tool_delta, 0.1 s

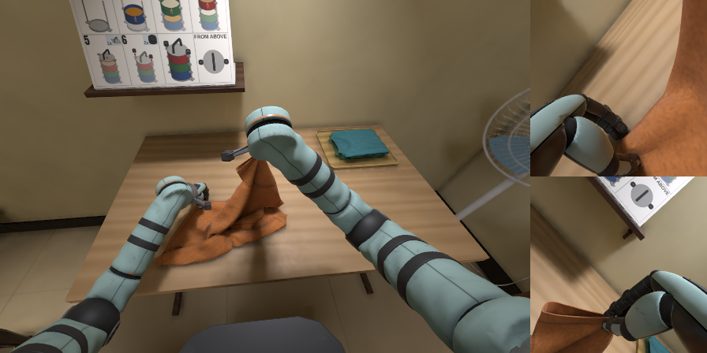R -14 351 399, -2 98 21, -8 -21 97, 0, tips 14 33 105, 18 41 105, 4 40 106. L -210 590 403, 0 100 0, -5 0 -100, 28, tips 12 -18 104, 18 -59 106, 4 -59 105. Base. Head -5 42. Camera 1383, 1 75 66, 100 -1 0

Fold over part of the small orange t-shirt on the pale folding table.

R500500500t500513496i499494498m500495497 L500503503500500500492t500496500i500506500m499505500
